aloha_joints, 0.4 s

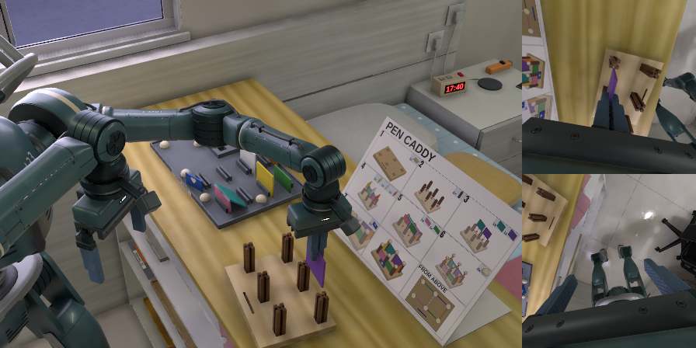R joints 125 21 -89 101 -56 96 -98, 352 -27 332, 0 0 -100, 0 -100 0, 110. L joints 88 30 -76 59 82 -100 -20, 597 244 165, 0 0 -100, -74 -67 0, 3. Torso joints 411. Base. Camera 799 -563 980, -29 74 -60, 93 37 1
[1.540, 0.525, -1.332, 1.037, 1.433, -1.749, -0.342, 0.03, 2.174, 0.359, -1.555, 1.754, -0.972, 1.682, -1.707, 1.00, 0.411, 0.000, 0.000, 0.000]

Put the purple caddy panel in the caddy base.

[1.516, 0.536, -1.332, 1.058, 1.425, -1.730, -0.343, 0.00, 2.174, 0.360, -1.555, 1.754, -0.972, 1.682, -1.707, 1.00, 0.411, 0.000, 0.000, 0.000]
